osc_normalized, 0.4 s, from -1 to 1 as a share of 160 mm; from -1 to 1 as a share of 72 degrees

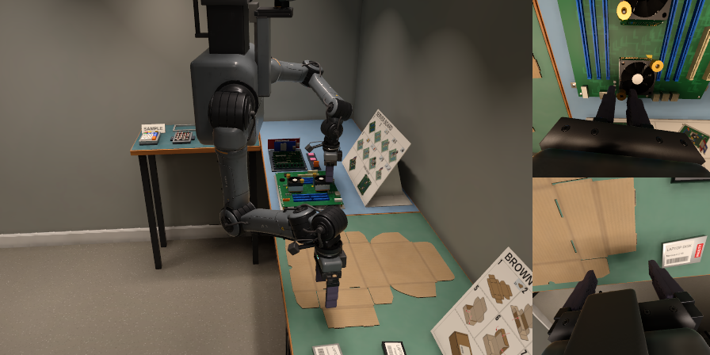R 313 -448 99, 0 0 -100, 24 -97 0, 94. L 335 252 87, 0 0 -100, -1 100 0, 23. Base. Camera 265 -1388 897, -10 89 -45, 99 11 -1

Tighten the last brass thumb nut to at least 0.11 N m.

[0.000, 0.000, 0.000, 0.000, 0.000, 0.000, -1.00, -0.004, 0.000, 0.003, 0.002, -0.001, 0.001, 0.81, 0.000, 0.000, 0.000]
